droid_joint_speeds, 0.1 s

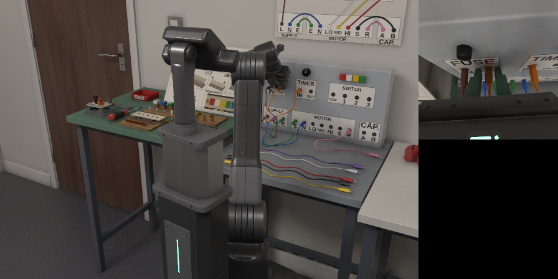R joints -33 33 57 -21 50 31, 708 277 202, 69 12 -72, 17 -99 0, 22. Torso joints 217. Base. Camera -795 -580 671, 71 59 -38, 63 -78 -2

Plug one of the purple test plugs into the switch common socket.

[-0.03, -0.01, -0.05, -0.05, 0.13, 0.10, 0.75, 0.000, 0.000, 0.000, 0.00]
